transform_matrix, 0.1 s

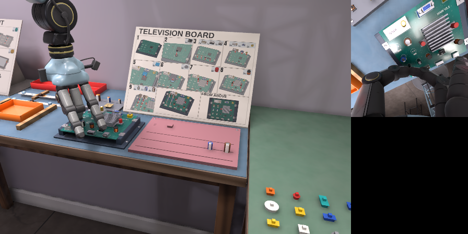R 604 -33 39, -2 -3 -100, -62 -78 3, 0, tips 0 -10 156, 30 116 165, 0 7 159, -30 113 167. Camera -27 -426 379, 89 14 -43, 16 -99 2
matrix: 0.785 -0.619 -0.019 0.604 -0.620 -0.784 -0.029 -0.033 0.003 0.035 -0.999 0.039; gripper: 0.000; thumb: 0.000 -0.010 0.156; index: 0.030 0.116 0.165; middle: 0.000 0.007 0.159; ring: -0.030 0.113 0.167

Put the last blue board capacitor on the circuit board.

matrix: 0.820 -0.572 -0.022 0.604 -0.573 -0.819 -0.031 -0.040 0.000 0.038 -0.999 0.050; thumb: 0.000 -0.005 0.152; index: 0.030 0.120 0.162; middle: 0.000 -0.004 0.151; ring: -0.030 0.119 0.162
